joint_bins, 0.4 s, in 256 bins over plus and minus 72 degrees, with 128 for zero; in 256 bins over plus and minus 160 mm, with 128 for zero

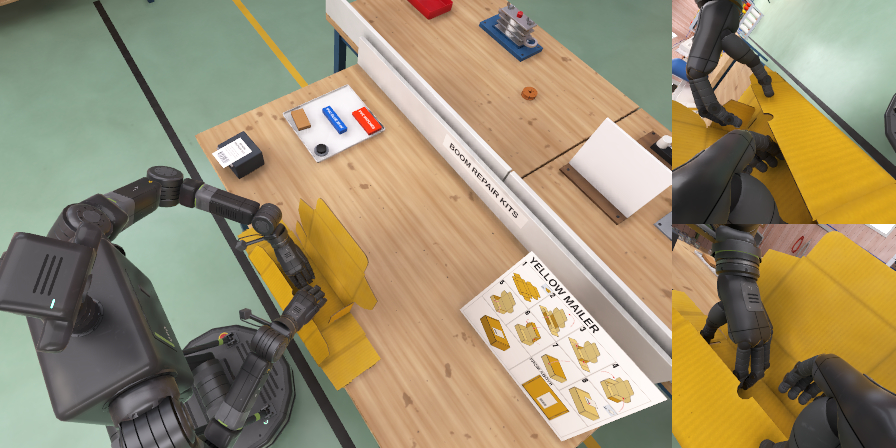R joints -8 10 -27 121 0 -52 6, 378 -42 868, 32 15 -94, 86 38 35, 55, tips 16 10 124, 21 80 125, 4 80 125, -12 81 122, -28 83 109. L joints 39 37 -64 94 74 -52 -55, 402 76 817, 17 -3 -99, 5 100 -2, 81, tips 16 2 124, 21 -95 126, 4 -93 125, -12 -94 122, -28 -95 107. Torso joints 376. Base. Camera 243 -389 2060, 26 39 -89, 85 -53 1

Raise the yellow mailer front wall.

130 130 124 123 121 133 138 104 127 131 129 128 128 128 128 128 128 128 128 128 128 128 128 128 128 128 127 129 128 127 176 128 128 128 127 129 128 128 128 128 128 128 128 128 128 128 128 128 128 128
